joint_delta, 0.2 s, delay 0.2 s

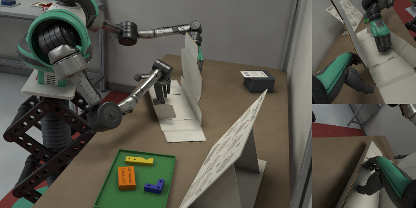R joints 36 20 -46 105 55 -76 -47, 417 49 17, 19 3 -98, -11 99 1, 63, tips 13 11 124, 20 88 124, 4 89 125, -12 90 121, -28 92 108. L joints 60 32 -35 65 87 -98 -59, 538 200 89, -23 -3 -97, -11 99 0, 89, tips 15 5 124, 21 -99 126, 4 -99 125, -12 -100 122, -28 -100 105. Torso joints 241. Base. Camera 294 -1463 748, 6 90 -44, 100 -5 4

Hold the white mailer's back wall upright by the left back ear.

R498498490482487504496506t502494500i501501501m500500500r500500500l500500500 L594477491296455501502500t500500500i500500500m500500500r500500500l500501500 B500500500
